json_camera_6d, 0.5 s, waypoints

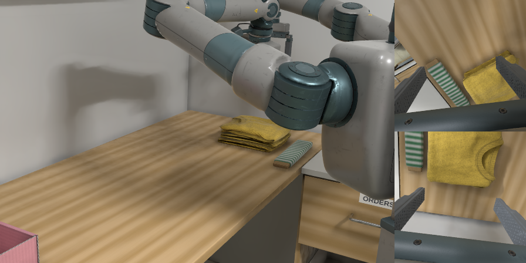R 245 -217 1859, -3 96 29, -88 -17 45, 128. L 167 -116 1583, -7 90 44, -65 -37 67, 128. Base. Camera 1372, 4 -96 -29
{"right": {"position": [0.245, -0.217, 1.859], "rotation": [-0.479, 0.243, -0.843, -0.877, -0.170, 0.450], "gripper": 0.128}, "left": {"position": [0.167, -0.116, 1.583], "rotation": [-0.761, 0.236, -0.604, -0.645, -0.374, 0.666], "gripper": 0.128}, "base": [0.000, 0.000, 0.000]}

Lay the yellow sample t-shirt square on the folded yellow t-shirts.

{"done": true}
